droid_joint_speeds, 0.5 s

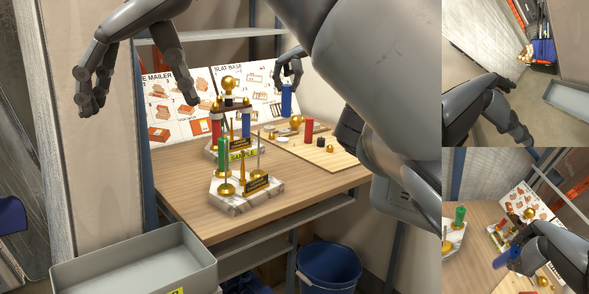R joints 55 85 -38 128 73 -73 49, 557 -214 274, 2 -1 -100, 98 19 2, 22, tips 16 27 123, 25 67 125, 6 64 124, -14 43 56. L joints 100 147 -60 124 -84 100 -132, 291 440 408, 0 -1 -100, -64 -77 0, 96, tips 17 13 122, 29 -106 123, 6 -107 125, -18 -107 121. Torso joints 604. Base. Camera -77 650 509, 68 -62 -38, -68 -73 -3

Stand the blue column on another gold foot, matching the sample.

[0.47, -0.68, -0.30, 0.00, -0.26, -0.48, 0.52, 0.92, 0.000, 0.000, 0.000, 0.000, 0.000, 0.000, 0.000, 0.000, 0.000, 0.000, 0.000, 0.000, 0.00, 0.00, 0.00, 0.00, 0.00, 0.00, 0.00, 0.00, 0.000, 0.000, 0.000, 0.000, 0.000, 0.000, 0.000, 0.000, 0.000, 0.000, 0.000, 0.000, 0.001, 0.000, 0.000, 0.000]
